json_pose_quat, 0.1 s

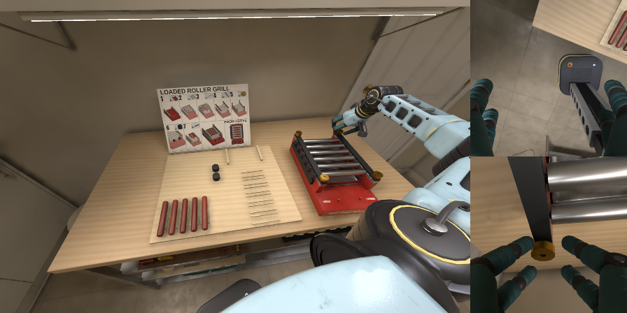R 408 -733 138, 39 -23 -89, 50 87 -1, 28, tips 18 -23 131, 19 21 131, -19 22 131, -19 -21 131. L 348 340 388, 0 0 -100, 0 -100 0, 112, tips 19 66 131, 19 -66 131, -19 -66 131, -19 66 131. Base. Head -28 46. Camera 121 -40 560, 61 -33 -72, -48 -88 0
{"right": {"position": [0.408, -0.733, 0.138], "rotation": [0.222, 0.252, 0.940, -0.063], "gripper": 0.028, "thumb": [0.018, -0.023, 0.131], "index": [0.019, 0.021, 0.131], "middle": [-0.019, 0.022, 0.131], "ring": [-0.019, -0.021, 0.131]}, "left": {"position": [0.348, 0.340, 0.388], "rotation": [0.001, 1.000, 0.000, 0.000], "gripper": 0.112, "thumb": [0.019, 0.066, 0.131], "index": [0.019, -0.066, 0.131], "middle": [-0.019, -0.066, 0.131], "ring": [-0.019, 0.066, 0.131]}, "base": [0.000, 0.000, 0.000], "head": [-0.495, 0.799]}

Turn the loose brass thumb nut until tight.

{"right": {"position": [0.405, -0.762, 0.137], "rotation": [0.220, 0.253, 0.940, -0.061], "gripper": 0.023, "thumb": [0.019, -0.019, 0.130], "middle": [-0.019, 0.021, 0.131], "ring": [-0.019, -0.022, 0.131]}, "left": {"position": [0.349, 0.340, 0.388]}, "base": [0.000, 0.000, 0.001]}
